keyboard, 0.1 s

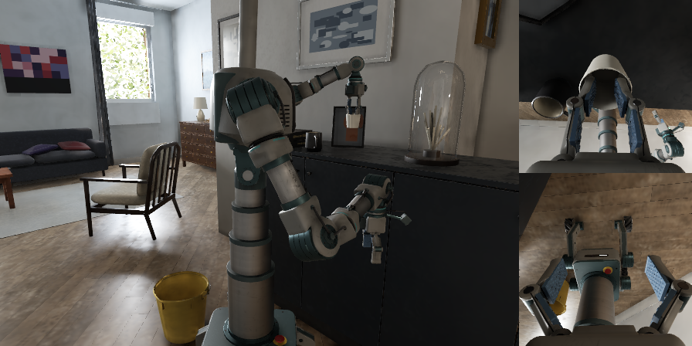R 341 467 921, 0 100 0, -7 0 -100, 96. L 432 67 1519, 0 100 0, 70 0 -72, 29. Base. Camera 1189, 0 22 98, 100 0 0

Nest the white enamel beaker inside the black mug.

B -4 -3 0.4
